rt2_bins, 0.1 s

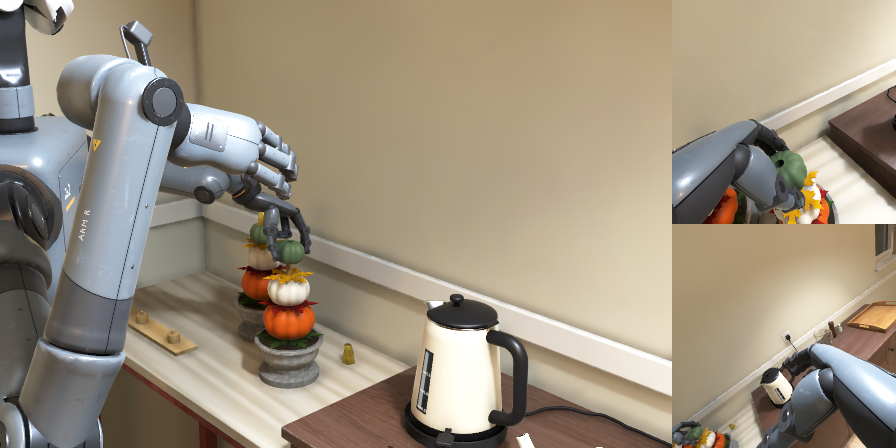R 360 -202 622, 12 84 -53, 97 -20 -10, 96, tips 17 -13 122, 29 106 123, 6 107 125, -18 107 121. L 461 432 287, 17 -29 -94, -86 -51 1, 54, tips 19 -15 126, 27 -84 126, 6 -86 125, -13 -40 67. Base. Camera 355 -1151 833, 12 95 -29, 99 -13 1

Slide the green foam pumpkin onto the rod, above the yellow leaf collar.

0 128 128 128 128 128 128 0 128 128 128 128 128 128 128 128 128 128 128 128 128 129 123 128 128 128 152 128 128 128 128 128 128 128 128 128 128 128 128 128 128 128
